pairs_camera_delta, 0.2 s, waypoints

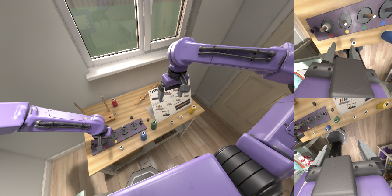R 113 -9 474, 0 66 76, 95 -24 20, 94. L -243 259 617, -1 65 76, 100 -5 5, 46. Base. Camera 782, 0 -65 -76

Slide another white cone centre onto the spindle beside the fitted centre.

R: position x=+1 y=+0 z=+0 | L: position x=+32 y=+23 z=+13 rotation rx=+0.0 ry=-1.3 rz=-1.5 | base forward=+0 left=+0 turn_left=+0.0
